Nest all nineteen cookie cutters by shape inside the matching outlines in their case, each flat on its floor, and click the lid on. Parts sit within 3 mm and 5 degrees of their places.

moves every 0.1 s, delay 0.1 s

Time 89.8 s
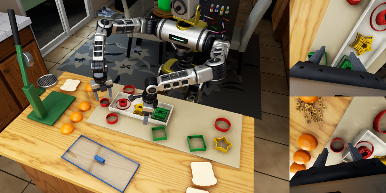C544 R433712468500600500591500542064e433639538 L493709429489599501505500600078e569640440

R499504499 L531501468500490494500
R500502500 L526504473500491494500
L520507480500492495500
L514509486500494497500
L509510491500497498500
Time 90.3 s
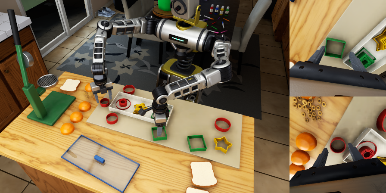C544 R433714467500600500591500542064e434641537 L508711414498600500488500599078e575641438

L503509496
L500505499
hold
hold
L500500500
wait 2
R500503500
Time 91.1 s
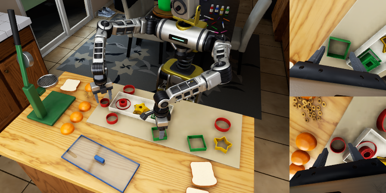C544 R433714467500600500591500542064e434641537 L509714412500600500487500599078e575643438

R500506500
R500509500
R500511500
R500509500
R500506500
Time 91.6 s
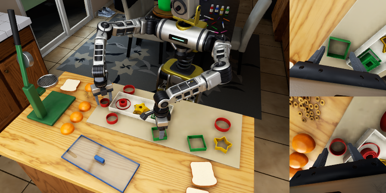C544 R433718467500600500591500542064e434643536 L509714412500600500487500599078e575643438

hold
hold
R500500500500500500479
hold
hold
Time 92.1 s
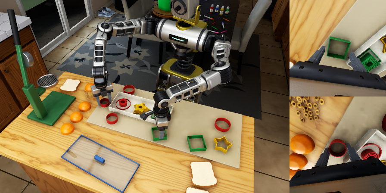C544 R433719467500600500591500542053e434643536 L509714412500600500487500599078e575643438

hold
R501499500
R501494500
R500488500
R500482500
R501478500
R505481500
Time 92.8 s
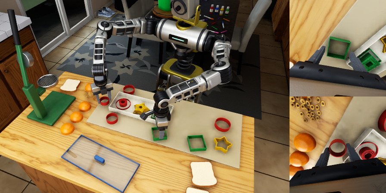C544 R433716467500600500591500542053e434641537 L509714412500600500487500599078e575643438

R511488500e502490499
R521493498
R530495497
R536498497
R538500497500500499500
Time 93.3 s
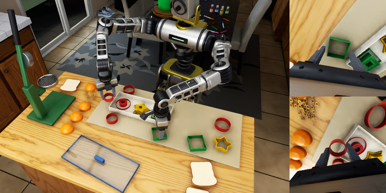C544 R442708466500600500591500542053e435636536 L509714412500600500487500599078e575642438

R534501498
R527502498
R518502498
R511503499
R505504500
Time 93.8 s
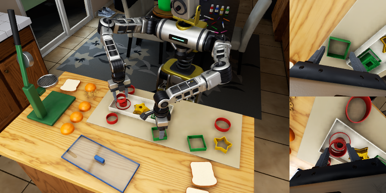C544 R458708465500600500591500542053e437635532 L509714412500600500487500599078e575642438

R502505500
R500504500
R500504500
hold
R500502500
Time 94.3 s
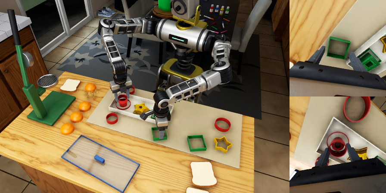C544 R460710465501600500591500542053e438636531 L509714412500600500487500599078e575642438

hold
hold
hold
R500501500 L500502500
R500503501 L499504501
R500507501 L499506501
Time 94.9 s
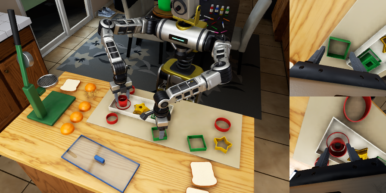C544 R460711465500600500591500542053e438637531 L509714412500600500487500599078e575643438

R500509500 L500508500
R500511499 L500509500
R500512500 L500509500
R500511500 L500507500
R500507500 L500504500
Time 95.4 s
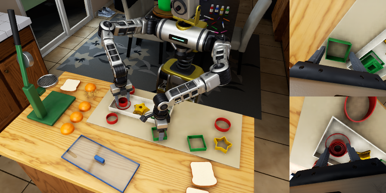C544 R460716465501600500591500542053e438639530 L509718413500600500487500599078e574645438

R500504500 L500502500
hold
hold
R500501500500500500510 L500500500500500500479
R500501500500500500507
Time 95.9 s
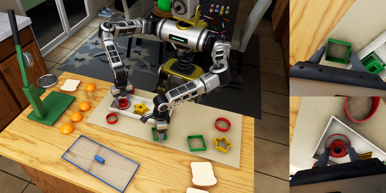C544 R460718465500600500591500542053e438640530 L509719413500600500487500599077e574645438

hold
hold
R500499500 L500499500
R500493500e501492501 L500494500
R500486500 L500488500
R500479500 L500481500
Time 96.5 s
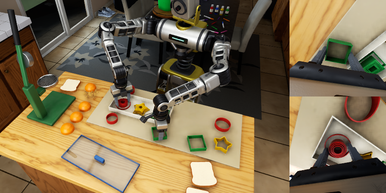C544 R460717465500600500591500542060e438639530 L509718413500600500487500599067e574645437

R499477500 L500478501
R497484494499500499500 L501482507500503499500e502487501
R495493487498500498506 L501488515500508499500e505488501
R490498477496500498500 L502493526501513500500e510489500
R486499469495500498508 L504495536501516500500
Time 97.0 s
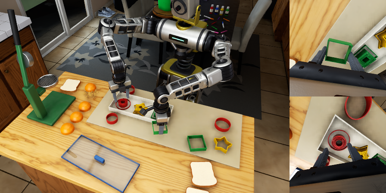C544 R458709462502600498591499542064e438636531 L509709416500600499492501600067e576639438

R483500462494500498500 L505498543500518500500
R482500459494500498500 L505500547500518500500
R483503464494500498500 L505501542501516500500
R487506471495500498500 L504502534501514500500
R491510480496500499500 L502502523501510500500
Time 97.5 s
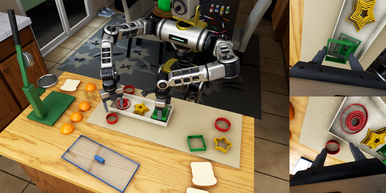C544 R450709443506599488591499542072e444642521 L512708438500600500524500597067e582634438

R495511488497500500500 L501503514500506500500
R497509494 L501504506500503500500
R499505498 L500505502
L500504500
R500501500 L500503500
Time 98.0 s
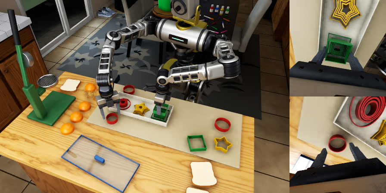C544 R447713437507599484591500542072e448647516 L512710446500600500535500594067e582635438

L500503500
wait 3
L500500500
hold
hold
R500501500 L500502500
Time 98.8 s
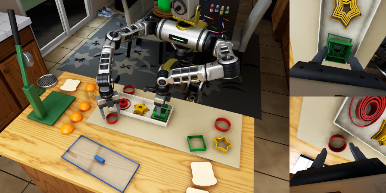C544 R447713437507599484591500542072e448647517 L512711445500600500535500594067e581635437

R500503500 L501503500
R500506500 L501506500
R500508500 L500509500
R500509501 L499511500500501500500
R500509501 L499511500
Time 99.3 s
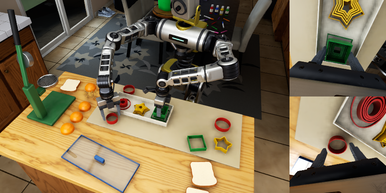C544 R447716437507599484591500542072e448648516 L513714445500600500535500594067e581637437

R499507500 L500510500
R500504499 L500508500
hold
L500501500
R499500501500500500479 L500500500500500500510
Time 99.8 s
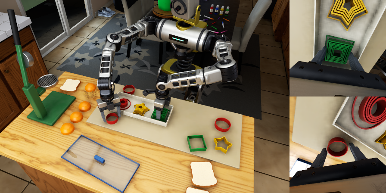C544 R447719437507599484591500542072e448650516 L512718445500600500536500593067e580639437

L500500500500500500507
R500500500
hold
R500499500 L500499500
R500494500 L500494500
R500488500 L500487500
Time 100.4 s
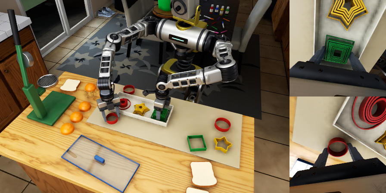C544 R447719437507599484591500542062e448650516 L512718445500600500536500593074e580639437

R500481500 L500480500
R501478501 L501477499
R503482506 L504484495500498500500
R506488512 L509494490500496500506
R509493522 L516499482500494500500e515496499
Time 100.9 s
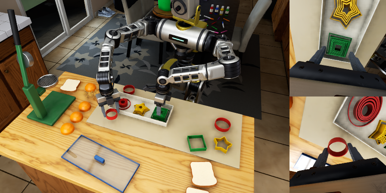C544 R447710437507598484591500542062e446645518 L513709445499600500535500594074e583635437

R514495531 L522499475500492500506
R517498538e481483531 L527499469500492500500
R519500541e483486531 L531500465500492499500
R517501536 L533500462500491500500
R513502529 L533500462500491500500
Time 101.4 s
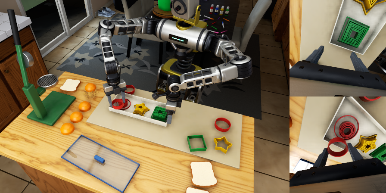C544 R455707455507598484591501542062e436637533 L526709430500600500521500598086e595635437

R509503519 L533500462500491499500
R506504511 L532501463500491499500
R502504505 L531501464500492500500
R500504502 L530501466500492500500
R500504501 L525503471499492500500
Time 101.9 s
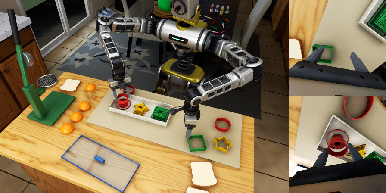C544 R460709465507598484591500542062e433637540 L544709410500600501504499600086e608638437

R500504500 L519506477499493500500e506502501
R500503500 L513509485500495499500
R500502500 L508510491500497499500
L503509496
L501505498
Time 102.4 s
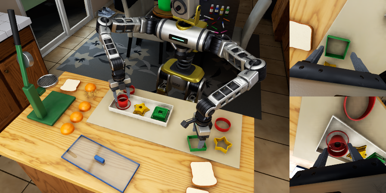C544 R460710465507599484591500542062e433637539 L553712399500600501494499600086e611640438

hold
hold
hold
R500502500 L500501500
R500503500 L499503500500500501500
R500506500 L500506499
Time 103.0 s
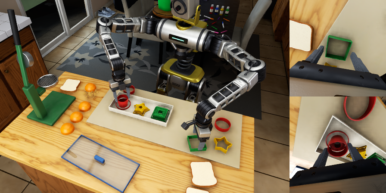C544 R460711465507599484591500542062e433637539 L554714398500600500493500600086e611641437

R500508499 L500508499
R500510499 L500510500
R500511500 L500509501
R500510501 L500506500
R500508500 L500504500
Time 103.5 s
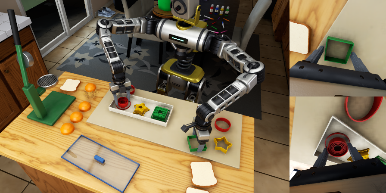C544 R460716465507599485591500542062e433640538 L554718398500600500493500600086e611643437

hold
R500501500 L500501500
R500500500500500500510 L500500500500500500479
R500500500500500500506 L500500500
hold
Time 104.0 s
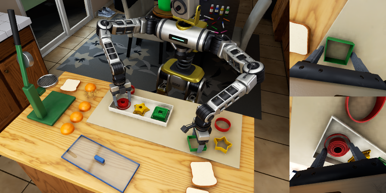C544 R460718465507599484591500542072e433641538 L554719398500600500493500600075e611643437

hold
R500499501 L500499500
R500494500 L500494500
R500487500 L500488500
R500480500 L500481500
R501477501 L499478501
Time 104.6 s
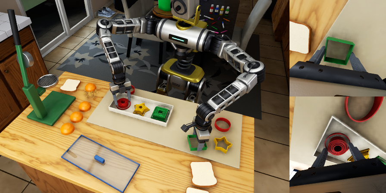C544 R460716465507599484591500542068e433640539 L554718398500600500493500600075e611642437

R502485507501500500500 L496482505500502500500
R502495513503500501506 L492488510500504500500
R505500523504500502500e498493509 L485493518500506500500
R508500532505500503507e497490514 L478495525500507500500
R509500540506500503500e496492517 L472497531500508500500e485492498
